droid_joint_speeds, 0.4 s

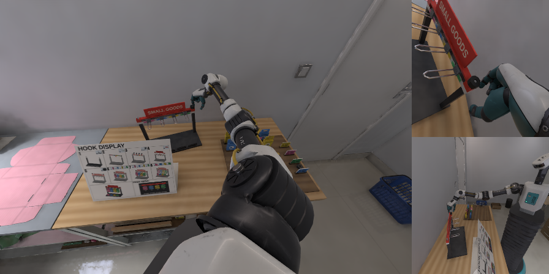R joints 37 56 55 68 -65 -37, 506 -661 237, 16 -1 -99, 99 7 16, 25, tips 15 19 124, 15 75 126, 7 43 74, -10 40 66, -22 39 60. Torso joints 449. Base. Head -56 46. Camera 38 -74 732, 39 -57 -72, -82 -57 0

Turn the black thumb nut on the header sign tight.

[-0.22, 0.11, 0.19, 0.14, 0.07, 0.11, 0.76, 0.000, 0.000, 0.000, 0.000, 0.000, 0.000, 0.000, 0.000, 0.000, 0.000, 0.000, 0.000, 0.000, 0.000, 0.000, 0.000, 0.000, 0.000, 0.000, 0.00, 0.00]
